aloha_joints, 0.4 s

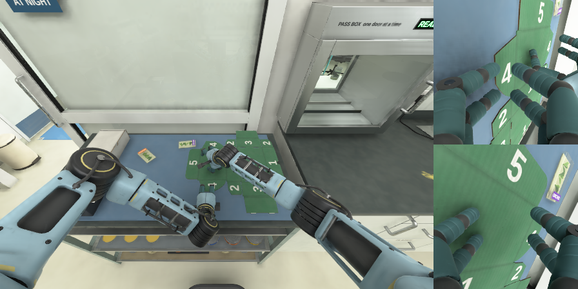R joints 48 6 -63 60 32 -46 19, 630 38 926, 55 34 -76, 65 40 65, 57, tips 19 -37 131, 19 36 131, -19 36 131, -19 -37 131. L joints 77 13 -130 107 10 -83 -52, 459 37 923, 81 0 -58, 58 0 81, 12, tips 19 14 131, 19 -14 131, -19 -14 131, -19 14 131. Torso joints 825. Base. Head 0 45. Camera 133 1 1528, 71 0 -71, 0 -100 0
[1.349, 0.220, -2.266, 1.871, 0.173, -1.451, -0.904, 0.10, 0.019, 0.014, 0.131, 0.019, -0.014, 0.131, -0.019, -0.014, 0.131, -0.019, 0.014, 0.131, 0.845, 0.107, -1.098, 1.052, 0.559, -0.807, 0.338, 0.51, 0.019, -0.037, 0.131, 0.019, 0.036, 0.131, -0.019, 0.036, 0.131, -0.019, -0.037, 0.131, 0.825, 0.000, 0.000, 0.000, 0.000, 0.784]

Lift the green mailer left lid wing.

[1.279, 0.236, -2.228, 1.770, 0.125, -1.386, -0.952, 0.11, 0.019, 0.014, 0.131, 0.019, -0.014, 0.131, -0.019, -0.014, 0.131, -0.019, 0.014, 0.131, 0.826, 0.101, -1.106, 1.026, 0.548, -0.779, 0.340, 0.60, 0.019, -0.047, 0.132, 0.019, 0.036, 0.131, -0.019, 0.036, 0.131, -0.019, -0.048, 0.131, 0.825, 0.000, 0.000, 0.000, 0.000, 0.783]
